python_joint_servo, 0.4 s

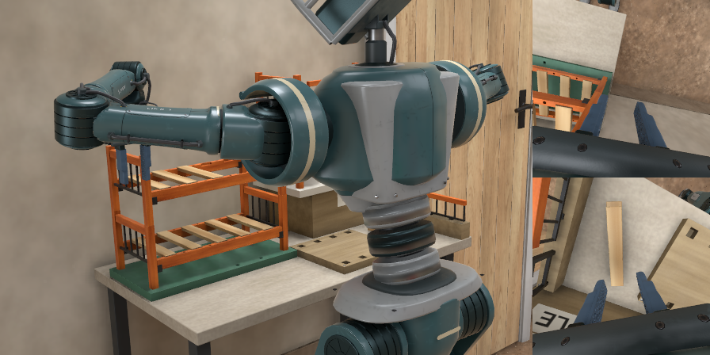R joints 100 72 -122 87 -86 69 -24, 436 -475 900, -1 0 -100, -60 80 0, 44. L joints 102 58 -91 103 -82 98 -134, 449 286 1080, 1 1 -100, 0 100 1, 40. Torso joints 434. Base. Camera -863 927 1406, 78 -58 -23, -61 -79 -4
right.servo_j([1.746, 1.260, -2.122, 1.521, -1.493, 1.197, -0.419])
right.gripper.move(0.044)
left.servo_j([1.779, 1.019, -1.584, 1.805, -1.437, 1.707, -2.345])
left.gripper.move(0.040)
torso.move(0.434)
base.move(0.000, 0.000, 0.000)

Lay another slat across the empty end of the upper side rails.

right.servo_j([1.585, 1.196, -2.135, 1.402, -1.460, 1.027, -0.276])
left.servo_j([1.779, 1.019, -1.584, 1.804, -1.437, 1.707, -2.346])
